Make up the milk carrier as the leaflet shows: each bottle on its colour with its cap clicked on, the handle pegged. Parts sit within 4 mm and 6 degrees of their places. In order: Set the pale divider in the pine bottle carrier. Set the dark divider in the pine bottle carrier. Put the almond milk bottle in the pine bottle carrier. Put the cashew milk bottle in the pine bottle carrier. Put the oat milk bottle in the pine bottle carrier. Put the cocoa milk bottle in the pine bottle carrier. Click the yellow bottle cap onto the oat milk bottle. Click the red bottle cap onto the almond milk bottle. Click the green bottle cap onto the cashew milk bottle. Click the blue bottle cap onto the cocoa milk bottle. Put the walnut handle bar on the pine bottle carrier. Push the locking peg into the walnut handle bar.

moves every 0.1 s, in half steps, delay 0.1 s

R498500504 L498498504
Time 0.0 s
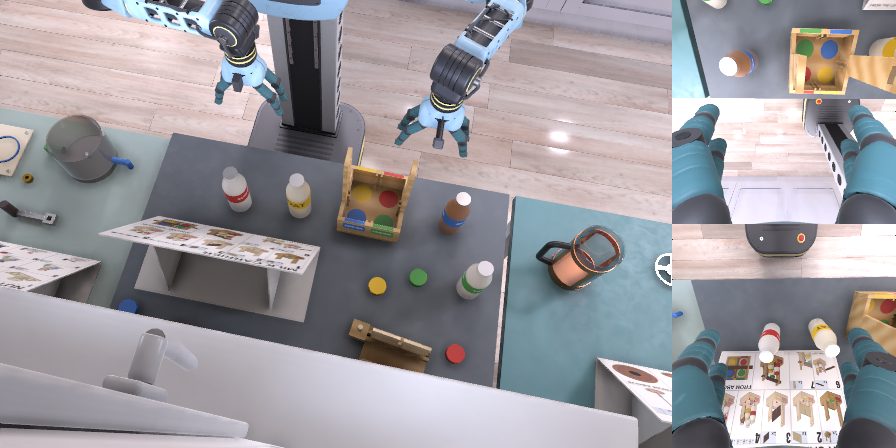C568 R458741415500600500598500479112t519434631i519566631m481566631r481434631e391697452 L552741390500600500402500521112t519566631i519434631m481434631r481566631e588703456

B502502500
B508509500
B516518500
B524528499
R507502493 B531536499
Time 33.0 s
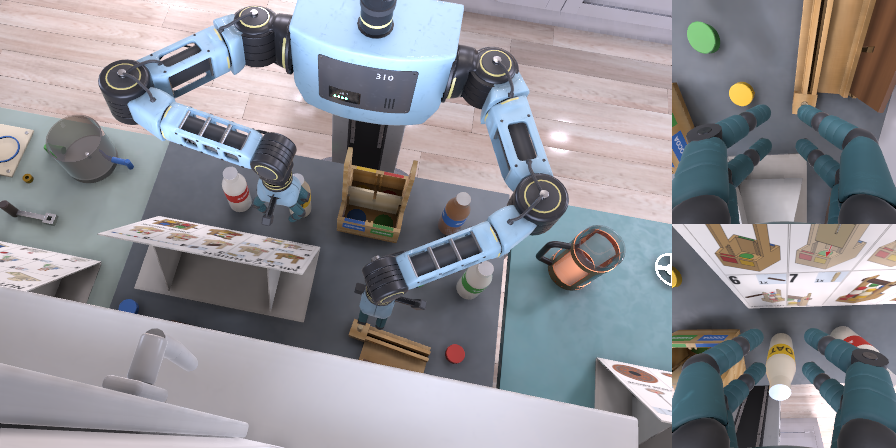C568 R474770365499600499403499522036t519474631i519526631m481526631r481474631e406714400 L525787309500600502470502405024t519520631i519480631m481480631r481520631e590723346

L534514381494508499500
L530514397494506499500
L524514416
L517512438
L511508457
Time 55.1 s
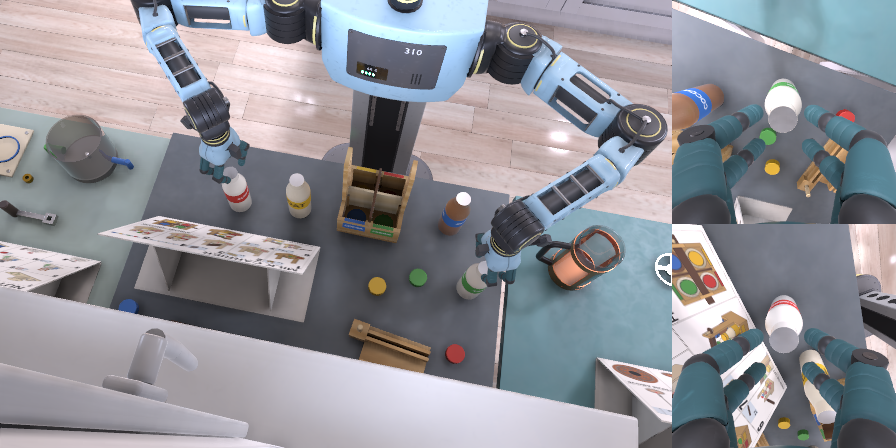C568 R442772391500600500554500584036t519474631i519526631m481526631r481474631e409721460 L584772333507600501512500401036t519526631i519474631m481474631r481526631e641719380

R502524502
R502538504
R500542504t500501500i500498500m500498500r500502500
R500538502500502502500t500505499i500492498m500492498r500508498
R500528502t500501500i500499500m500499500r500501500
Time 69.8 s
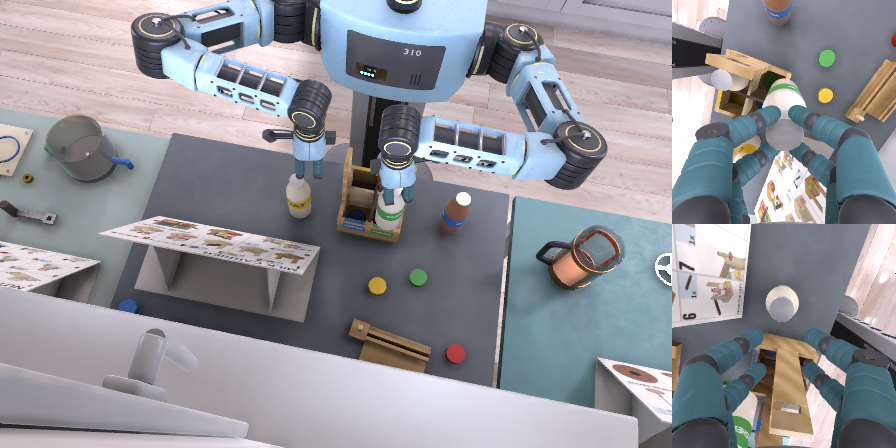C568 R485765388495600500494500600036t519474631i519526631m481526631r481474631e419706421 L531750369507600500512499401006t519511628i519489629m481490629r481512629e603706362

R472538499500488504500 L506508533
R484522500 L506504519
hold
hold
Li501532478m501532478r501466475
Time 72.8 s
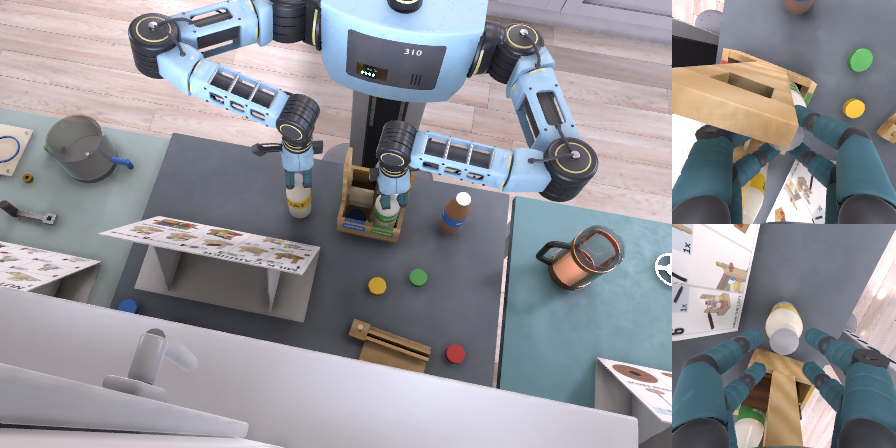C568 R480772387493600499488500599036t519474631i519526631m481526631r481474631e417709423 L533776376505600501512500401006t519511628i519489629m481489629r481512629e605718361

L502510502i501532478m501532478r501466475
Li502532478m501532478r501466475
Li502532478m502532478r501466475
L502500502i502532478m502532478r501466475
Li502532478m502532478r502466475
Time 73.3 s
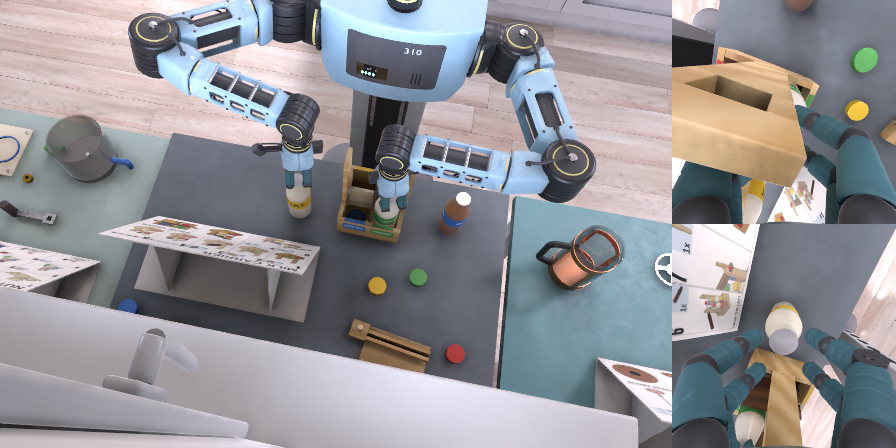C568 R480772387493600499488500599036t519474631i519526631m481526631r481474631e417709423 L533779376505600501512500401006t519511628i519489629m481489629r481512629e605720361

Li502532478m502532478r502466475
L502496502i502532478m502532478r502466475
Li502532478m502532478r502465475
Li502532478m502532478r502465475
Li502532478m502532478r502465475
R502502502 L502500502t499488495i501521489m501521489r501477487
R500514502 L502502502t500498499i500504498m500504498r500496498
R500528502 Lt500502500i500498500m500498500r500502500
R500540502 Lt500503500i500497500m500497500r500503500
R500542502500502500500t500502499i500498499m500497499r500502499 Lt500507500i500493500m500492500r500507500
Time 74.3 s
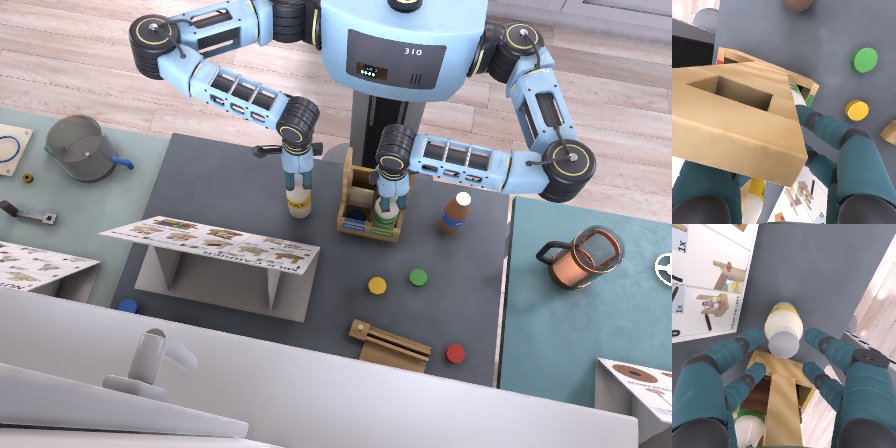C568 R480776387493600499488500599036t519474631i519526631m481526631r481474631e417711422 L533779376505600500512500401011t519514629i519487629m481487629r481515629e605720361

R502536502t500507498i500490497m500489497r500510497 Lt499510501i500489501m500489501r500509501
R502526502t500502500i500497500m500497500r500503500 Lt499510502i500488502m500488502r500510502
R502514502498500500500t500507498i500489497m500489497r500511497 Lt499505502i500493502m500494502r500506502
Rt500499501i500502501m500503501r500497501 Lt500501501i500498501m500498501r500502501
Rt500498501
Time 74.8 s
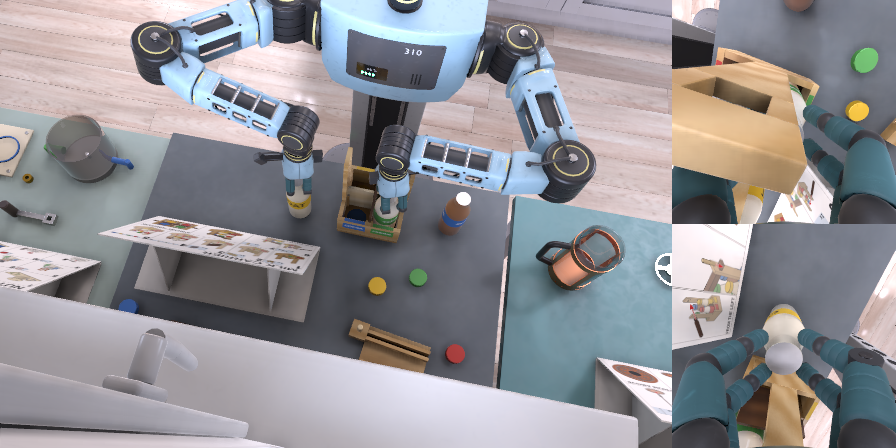C568 R480781387493600499488500599021t519480630i519518629m481518629r481482629e417713422 L533779376505600501512500401033t518524631i519475631m481476631r481525631e605720361

Rt500506502i500495502m500495502r500505502
Rt500501500i500498500m500498500r500502500
Rt500511496i500484495m500483494r500516495
Rt500506500i500496500m500495500r500504500
Rt500503501i500503501m500502501r500497501
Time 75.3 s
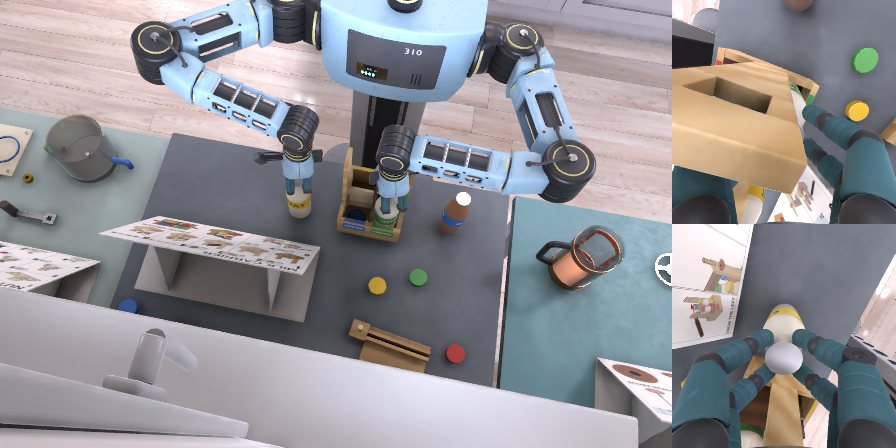C568 R480781387493600499488500599012t519485630i519514630m481513630r481486630e417713422 L533779376505600501512500401032t519524631i519476631m481476631r481524631e605720361

Rt500505499i500490497m500491497r500510497
Rt500515491i500473485m500473485r500526486
Rt500523485i500462474m500462474r500537475 L500500502
Ri500465476
Rt499521488m500467476
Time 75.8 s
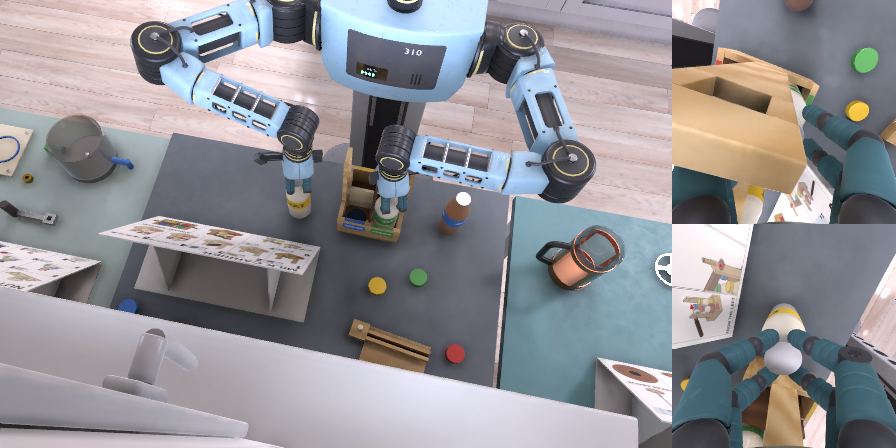C568 R480782387493600499488500599004t520490628i519510629m481510629r481488629e417713422 L533779376505600501512500401032t519524631i519476631m481476631r481524631e605720361

Ri500468477
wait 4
R502496502
hold
hold
R502480502 L502482502
R504462504 L502460502
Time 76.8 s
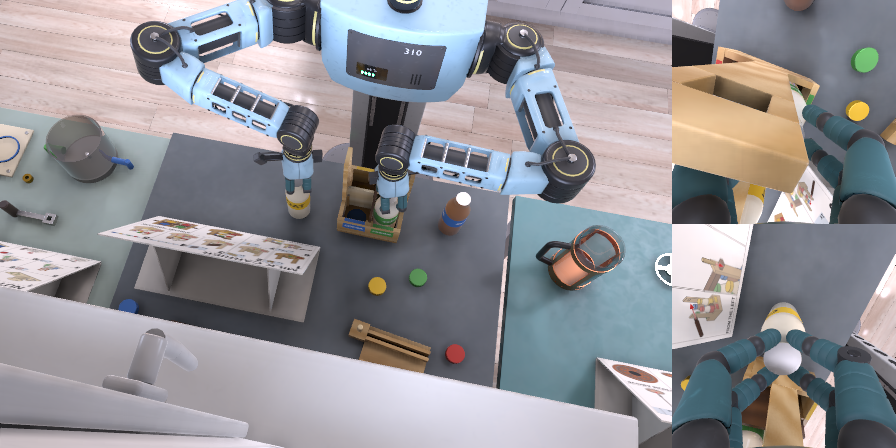C568 R480781387493600499488500599004t520490628i519510629m481510629r481488629e417713422 L533779376505600501512500401032t519524631i519476631m481476631r481524631e605720361

R507434511 L502428502
R512412518 L504402502t500502500i500498500m500498500r500502500
R521390525e507452505 L504380502
R528378532e514444502 L512374501502502500500
R536370536e518438498 L542394501504514500500
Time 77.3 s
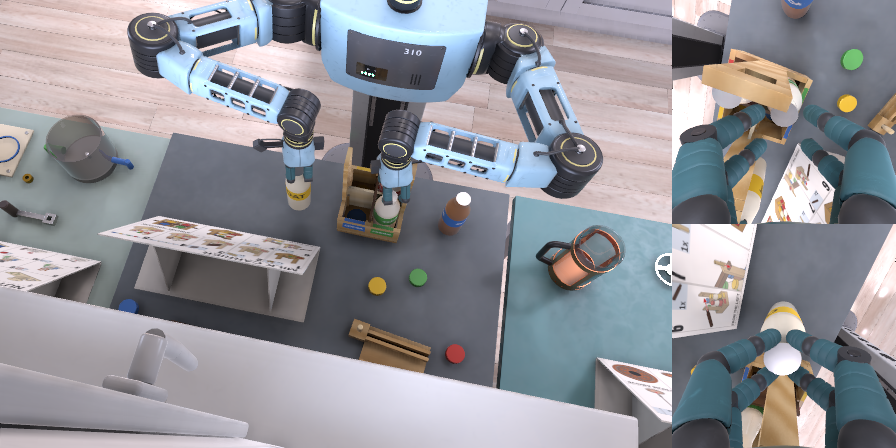C568 R482766390493600498488501599003t520490628i519510629m481510629r481488629e418705424 L533762376505600500512500401035t519525631i519475631m481474631r481526631e606711362

R538368539e523438497 L578424501508526503500
R542368537e527436495 L609464499509538505500
R544368535e531436494 L625496499509542505500
R546368534e537436490 L625534499510542503500
R546368534e543432493 L617562500510540501500
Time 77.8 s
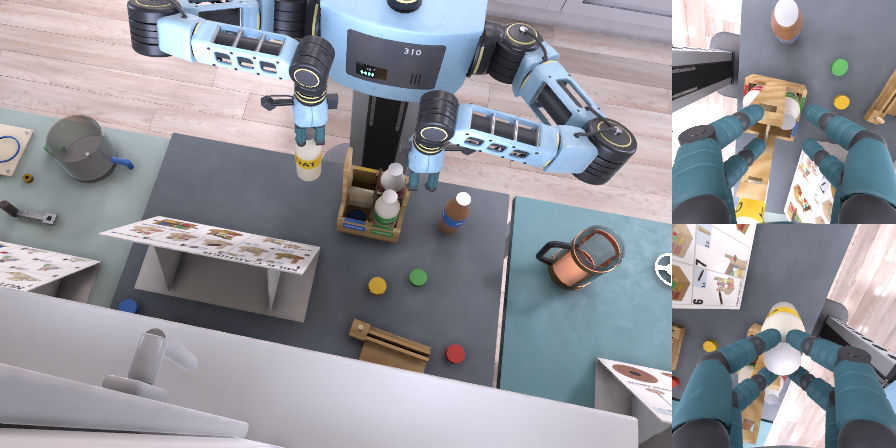C568 R490739397493600498488501599003t520490628i519510629m481510629r481488629e423692423 L551751375502600504491505401036t519526631i519474631m481474631r481526631e627712370

R548370534 L601580500510536501500
R556378535 L589584500508532501500
R578408535 L574576503508526501500
R602446536 L562564503506522499500
R611502531 L546546501504516498500
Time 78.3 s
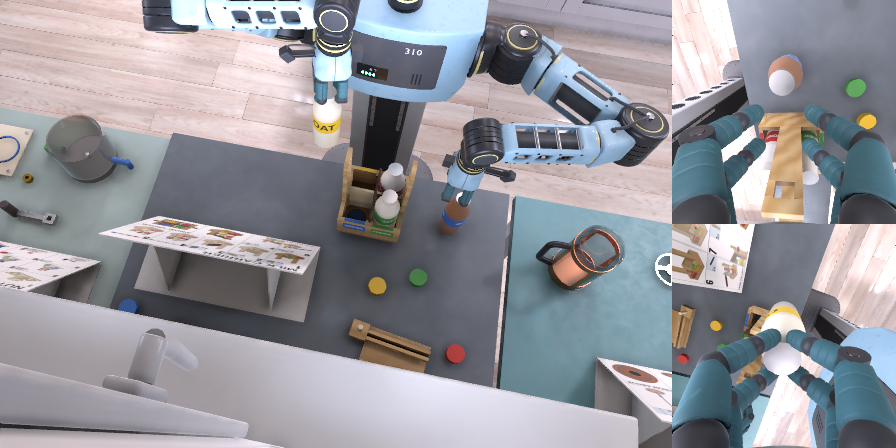C568 R502715404493600498488501599003t520490628i519510628m481510629r481488629e436678420 L570766375501599511467511406036t519526631i519474631m481474631r481526631e645721384

R602548522500500498500 L532532502
R575590513e551494462 L516516500500506500500
R546614505e531510463 L506506501
R528624503e520518464
R520624502e521522462
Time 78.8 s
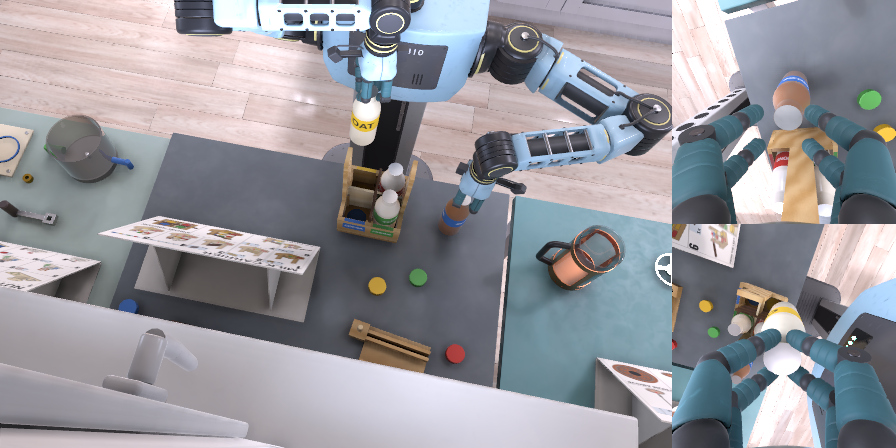C568 R520729407492600499488500599003t520490628i519510628m481510629r481488629e448676412 L576772375502599512461512409036t519526631i519474631m481474631r481526631e648723388

R517610496e520524464 L498500504
R512592485e516524468
R504564470e507524477
R497542461e498520482
R492522463e495516489
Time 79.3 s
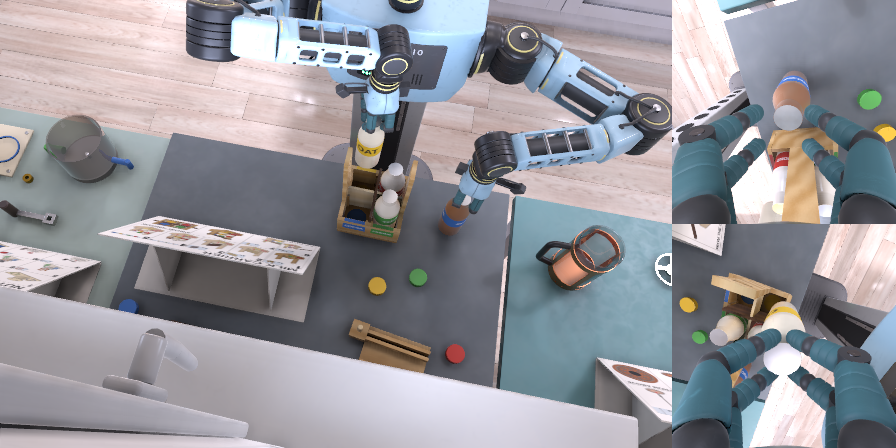C568 R523749403493600499488500599003t520490628i519510628m481510629r481488629e451681405 L576772375502599512461512409036t519526631i519474631m481474631r481526631e648723388

R493512471e495512493
R496504483e496506498
hold
hold
hold
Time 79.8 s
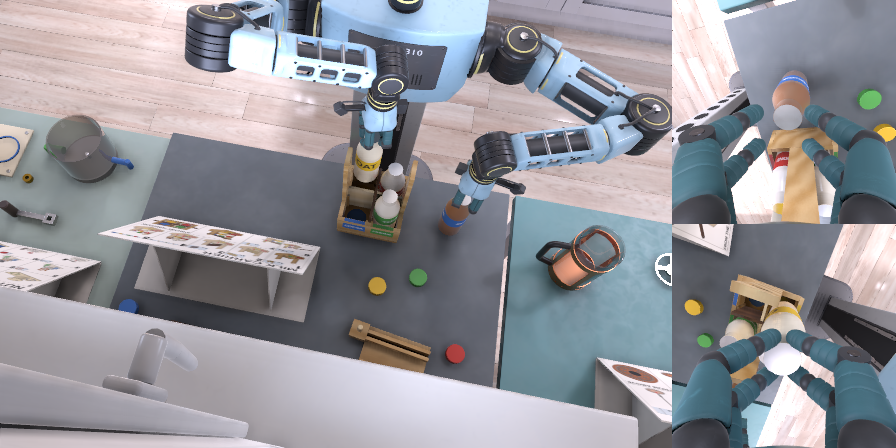C568 R522752398493600499488500599003t520490628i519510628m481510629r481488629e451682404 L576772375502599512461512409036t519526631i519474631m481474631r481526631e648723388

hold
hold
hold
R498498504 L496498502
hold
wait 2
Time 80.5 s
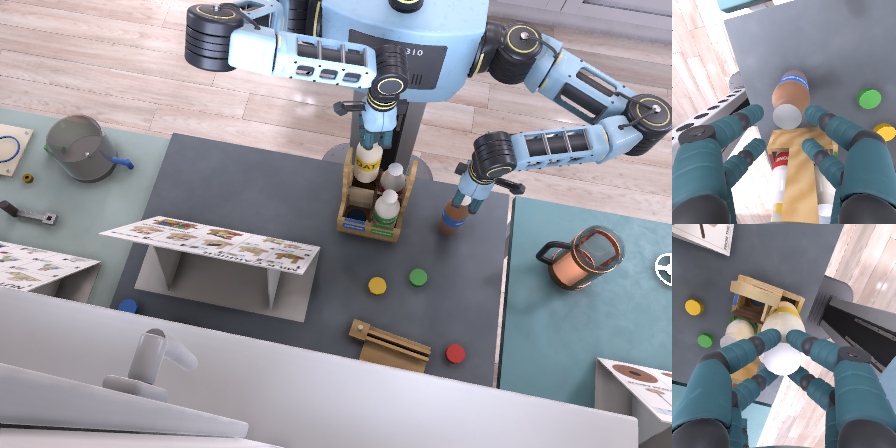C568 R522752398494600499488500599003t520490628i519510628m481510629r481488629e451682404 L575772375502599512461512409036t519526631i519474631m481474631r481526631e648723388

hold
R492504497500500498500
R487512492500500496500
R487520492
R490526497500500496500
R496538500
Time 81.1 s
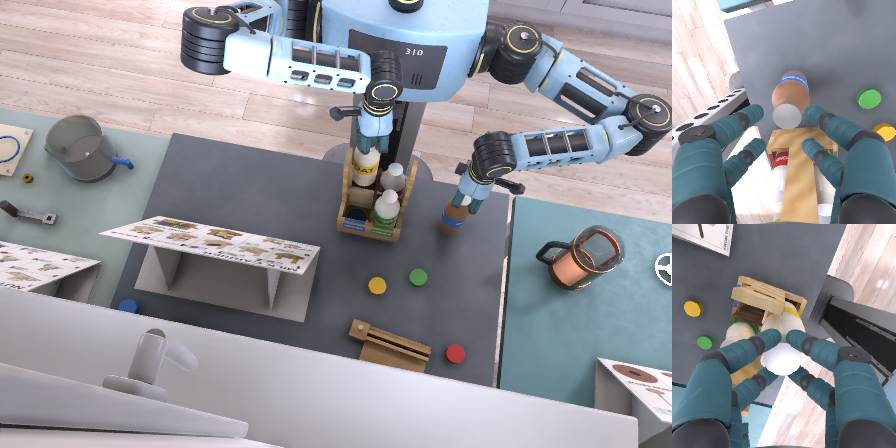C568 R520756397495600499488500599003t520490628i519510628m481510629r481488629e448684404 L575772375502599512461512409036t519526631i519474631m481474631r481526631e648723388

R500550502
R500564504
R500568504
R498568504
R498562504
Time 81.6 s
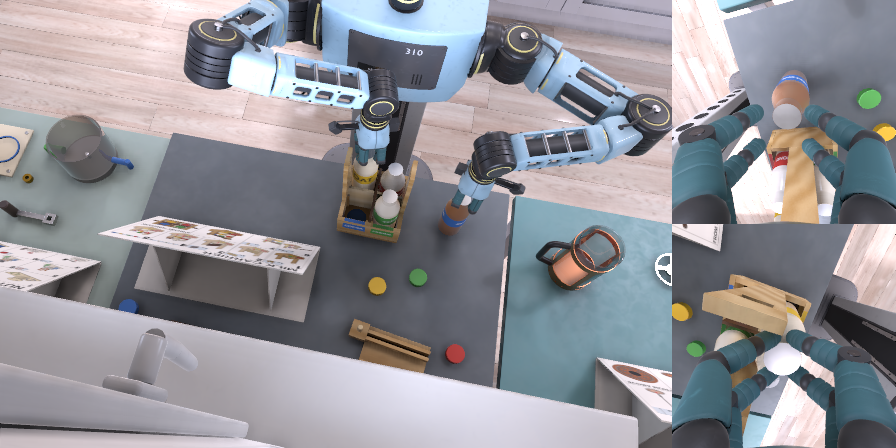C568 R520769397496600500488500599003t520490628i519510628m481510629r481488629e450689400 L576772375502599512461512409036t519526631i519474631m481474631r481526631e648723388

R498552504
R500542504
R500530504
R500520502
R498510502
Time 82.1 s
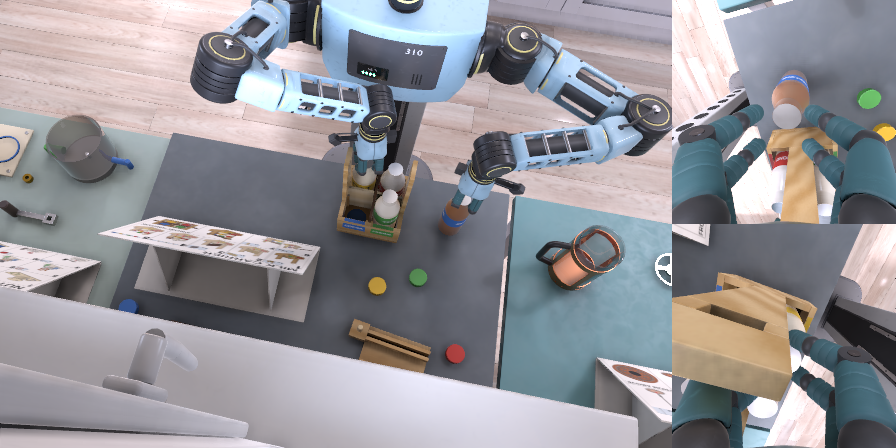C568 R520779397496600500488500599003t520490628i519510628m481510629r481488629e453692397 L576772375502599512461512409036t519526631i519474631m481474631r481526631e648723388

hold
hold
hold
R498496502
hold
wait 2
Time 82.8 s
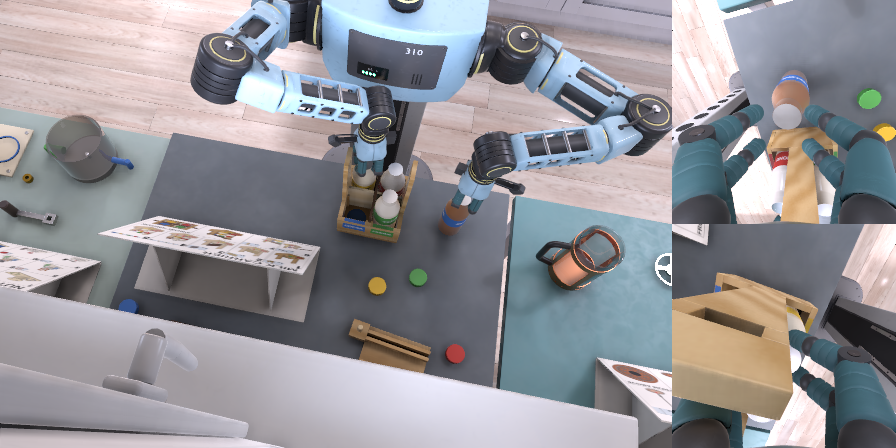C568 R520779397496600499488500599003t520490628i519510628m481510629r481488629e452693397 L576772375502599512461512409036t519526631i519474631m481474631r481526631e648723388

R500498504m500468477 L498510504
R500502504t499514493i500475484m500474483r500528483 L498524504
Rt499500499i500493496m500492495r500510495 L498538504
Rt499488503i500511502m500510501r500492501 L498544504r500499500
Rt499486503i500514503m500514502r500488502 L498540504t500495499i500508498m500508498r500491498
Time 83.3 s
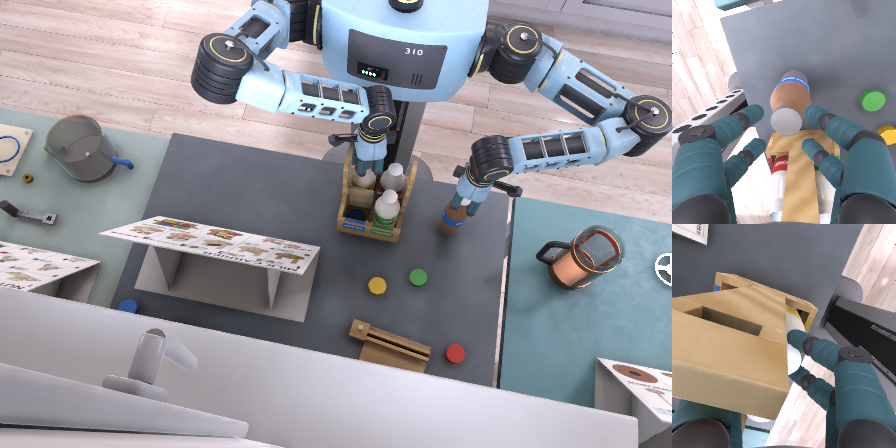C568 R520779397496600499488500599008t520487628i519512628m481512629r481486629e453693397 L575777375503599512461512409036t519526631i519474631m481474631r481526631e648724388

Rt499486504i500516503m500515503r500487502 L498530502t500497500i500503500m500503500r500497500
Rt499493502m500509502r500489502 L500516502t500493499i500510498m500511498r500489497
Rt499499500i500503500m500503500r500497500 Lt500501501i500499501m500499501r500501501
Lt500501501r500503501
Ri500498500m500499500r500502500 Lt500496500i500503501m500503501r500497501
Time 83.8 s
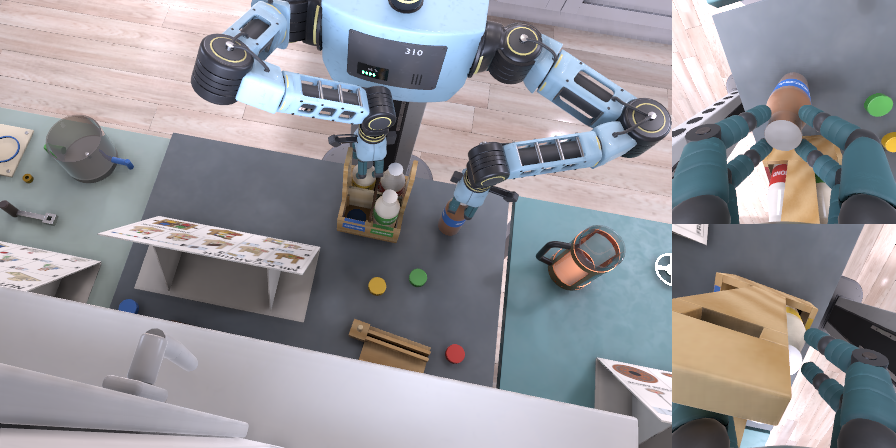C568 R520779397496600499488500599034t518475631i519526631m481525631r481474631e453693397 L575781375502599512461512409025t519521631i519480630m481480630r481519630e648726388

Lt500495500i500503500m500503500r500497500
Lt500488496i500517494m500518494r500482494
Lt500496500i500504500m500504500r500495500
Lt500499501i500499501m500498501r500502501
Lt500492497i500512495m500513495r500487494
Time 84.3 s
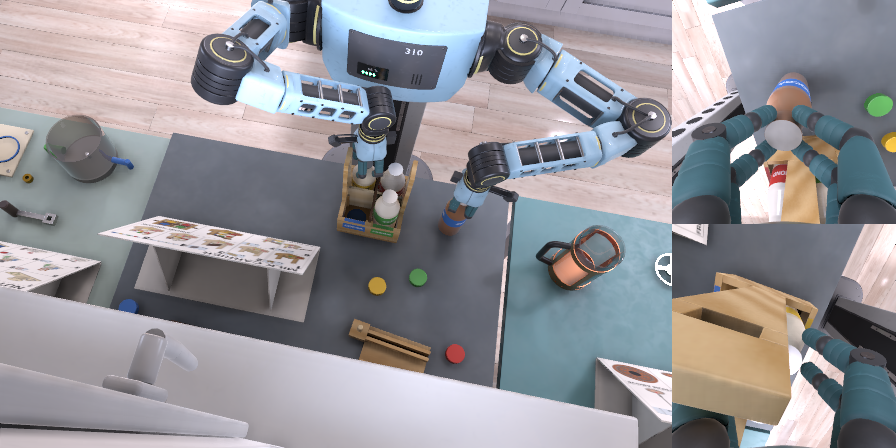C568 R520779397496600499488500599032t518476631i519524631m481524631r481476631e453693397 L575781375502599512461512409014t519515631i519485630m481485630r481515631e648725388

Lt500481491i500529485m500529484r500471484
Lt500479488i500532480m500533479r500467479
Lt499485492i500524486m500525486r500475486
Lt499485493i500525486m500525486r500474486
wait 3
R500482502 L496482502
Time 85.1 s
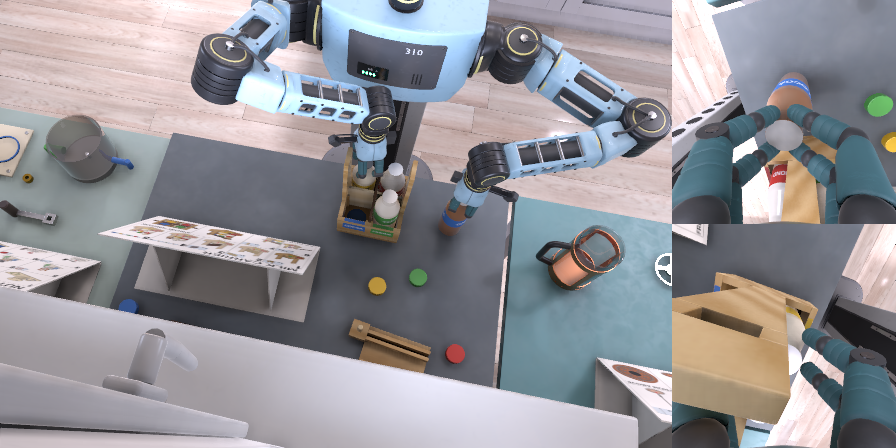C568 R520779397496600499488500599032t518476631i519524631m481524631r481476631e453693397 L575782375502599512461512409005t520510628i519489629m481489629r481512629e648726388

R500462502 L490466497
R498430502 L478444485500502498500t498484492i500527484m500527484r500471483
R498406504 L461430471i500525485m500525485r500472484
R496386502 L439422455500506500500t498482491i500528483m500528483r500470482
R490378501t500496500i500504500m500504500r500496500 L420422440500506500500t499480489i500532479m500532479r500466478
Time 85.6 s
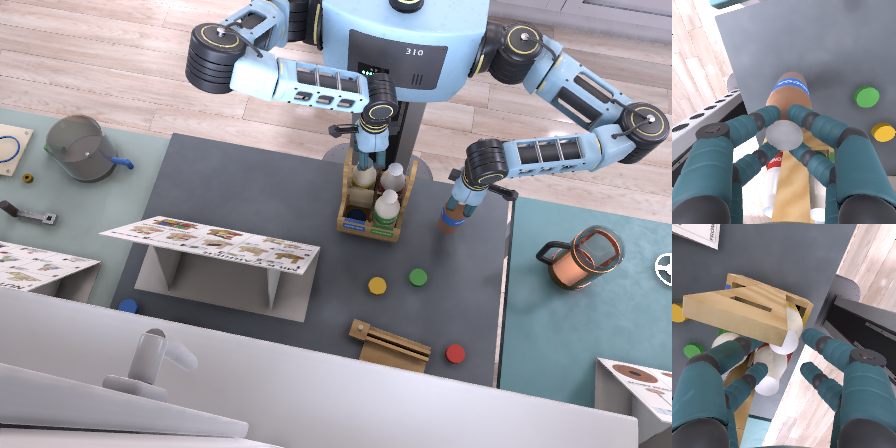C568 R520765397496600499488501599032t518476631i519524631m481524631r481476631e449688401 L570771370503599512460513409005t520510629i519489629m481490629r481512629e642723381

R464392494 L407424435500508500500t499478487i500535476m500535475r500464474
R431414486 L399428436498508500500
R398446478500500498500 L392434441498508502500m500534476r500464475e393464437
R378470476e397534574 L383440448498508502500t498479488i500533477e388448444
R370484475500500498500e398542581 L378446459498508502500e382446458
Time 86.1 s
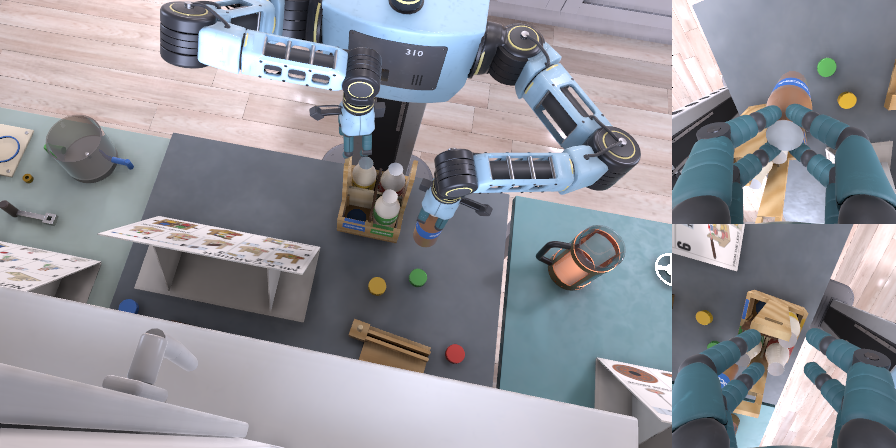C568 R506748393498600499488501599040t518472631i519528631m481528631r481472631e434688413 L550757357504599513455513412003t520509628i519490629m481491629r481511629e621717366

R368488474502500498500e410544582 L372450475498508502500m500533477r500465476e377450467
R374492475 L373456501498508502500e380446480
R384492474500500500500 L378460528498508502500e384450490
R400494480500500500500 L392466558498508502500t498480489i500532478m500532477e400460498
R417494484 L410478580498508502500e419476503
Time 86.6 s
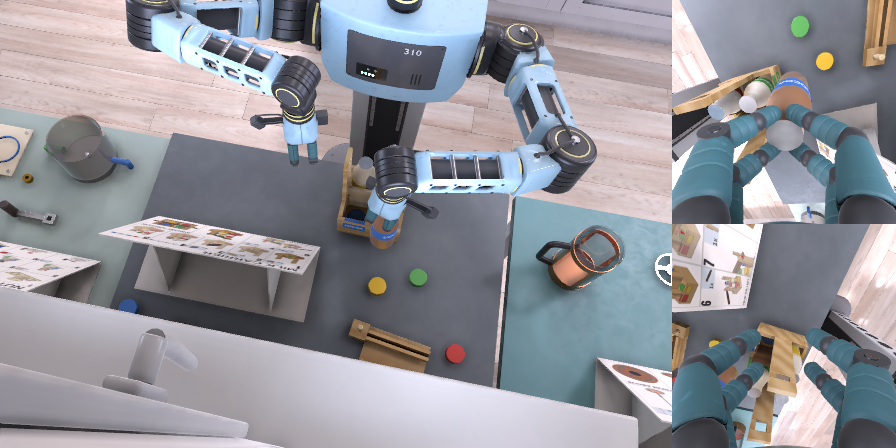C568 R481746387500600500488500599040t518472631i519528631m481528631r481472631e417697430 L523748357505599512449513415003t520509628i519490629m481490629r481511629e596707362

R441496489 L437496589498508502500e443488503
R459496491500500502500 L461512588
L489520575500504502500t498481489i500532479m500532478r500466477
L507522563
L515518546
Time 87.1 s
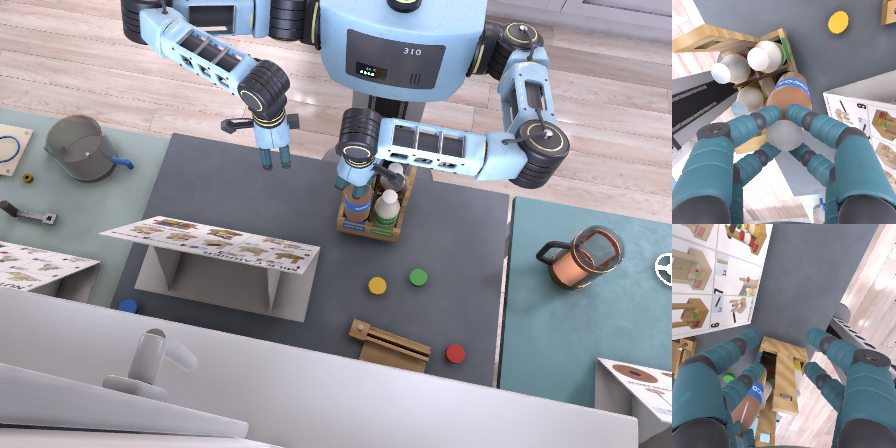C568 R472746385500600500488500599040t518472631i519528631m481528631r481472631e414701435 L515750374505599511446512417003t520509628i519490629m481490629r481511629e588705362

L514512534
L510504521
L505500511
hold
hold
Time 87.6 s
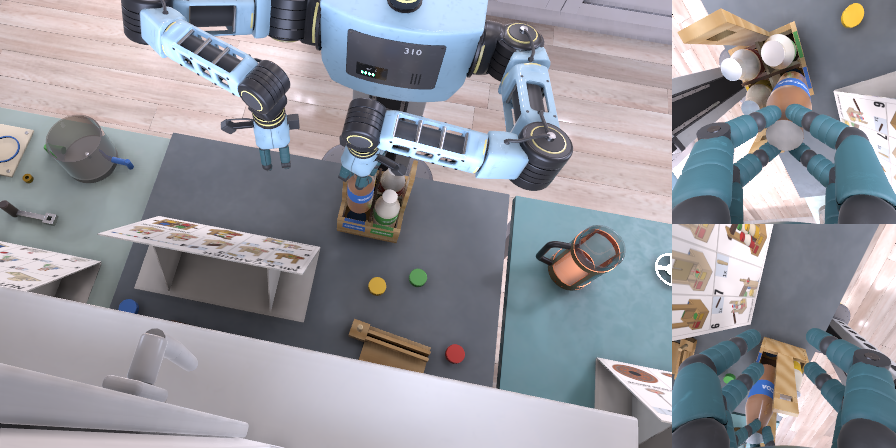C568 R472746385500600500488500599040t518472631i519528631m481528631r481472631e414701435 L516752378505599511446512417003t520509628i519490629m481490629r481511629e589706362

R502498502
hold
hold
hold
R506498501 L506496503
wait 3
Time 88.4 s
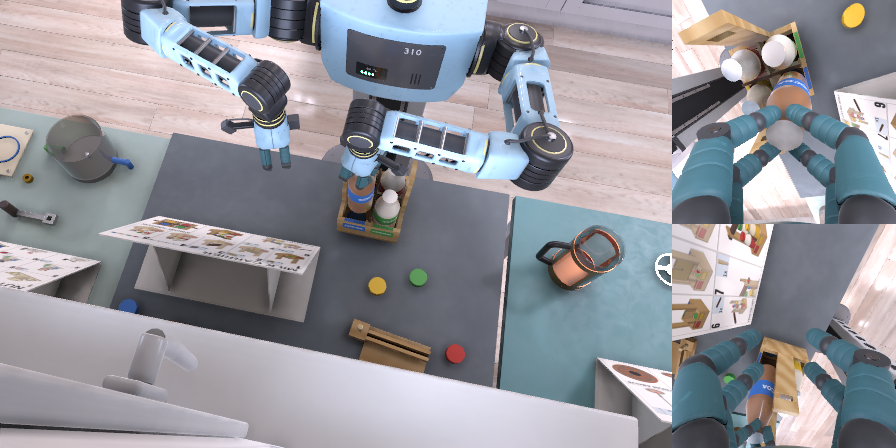C568 R472746385500600500488500599040t518472631i519528631m481528631r481472631e415700435 L516753378505599511446512417003t520509628i519490629m481490629r481511629e589706362

hold
L503502508500500502500
L503508512500500504500
L503518512
L503526508
L504540504
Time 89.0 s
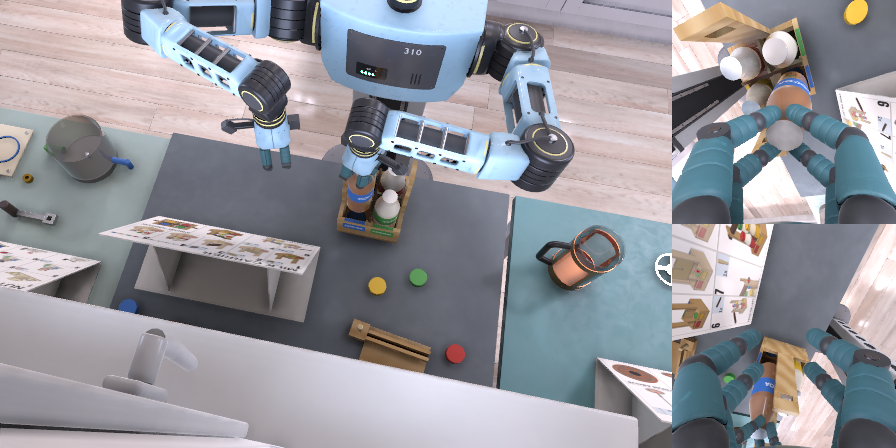C568 R472746385500600500488500599040t518472631i519528631m481528631r481472631e415700435 L516755379503599511446511417003t520509628i519490629m481490629r481511629e590708361

L502552502
L502562502
L502570502
L504568502
L504562502
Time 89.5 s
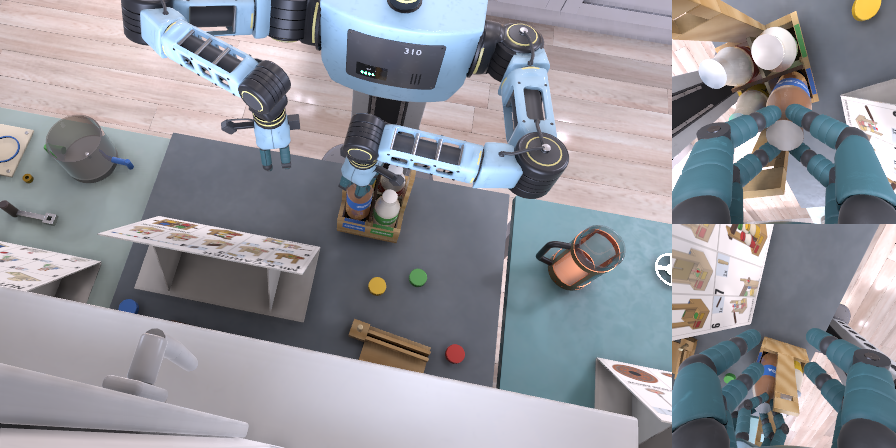C568 R472746385500600500488500599040t518472631i519528631m481528631r481472631e415700435 L516769379503599511445511417003t520509628i519490629m481490629r481511629e590714360

L504552502
L502542502
L502530502
L502520502
L504510502
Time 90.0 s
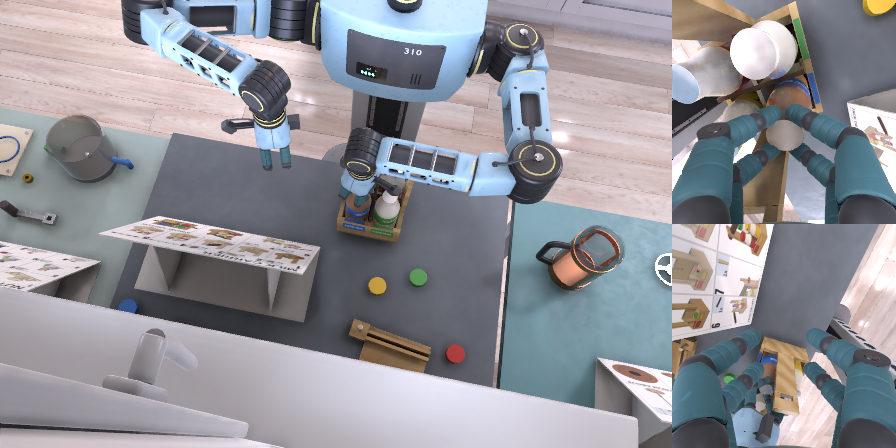C568 R472746385500600500488500599040t518472631i519528631m481528631r481472631e415700435 L516778380503599511445511417003t520509628i519490629m481490629r481511629e590718360

hold
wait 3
L502502500t499484491i500528482m500528482r500470481
Lt499496498i500513493m500513493r500485492
Lt498510502i500494501m500493501r500505500
Lt498515503i500487502m500486502r500512502
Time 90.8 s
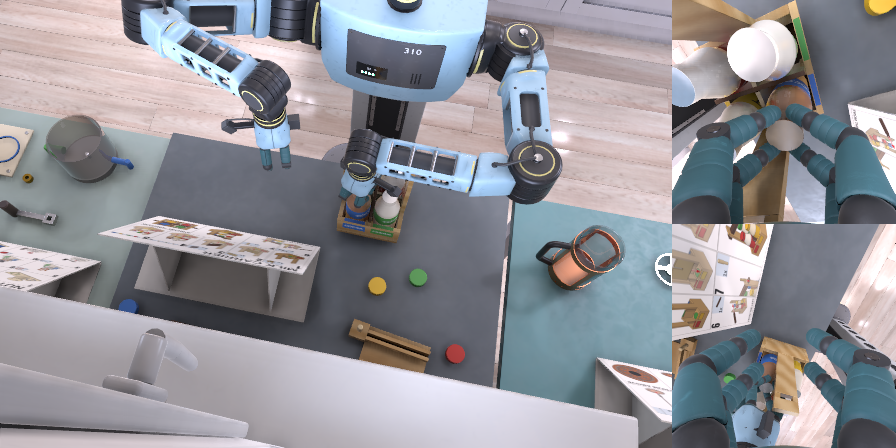C568 R472746385500600500488500599040t518472631i519528631m481528631r481472631e415700434 L517779380503599511445511417005t521510628i519489629m481490629r481512630e590718360

Lt498515503i500485502m500485502r500513502
Lt499511502i500486502m500488502r500513502
L502498502t500503500i500495500m500495500r500505500
Lt500499500i500500501m500499500r500501500
Li500502500m500501500r500498500
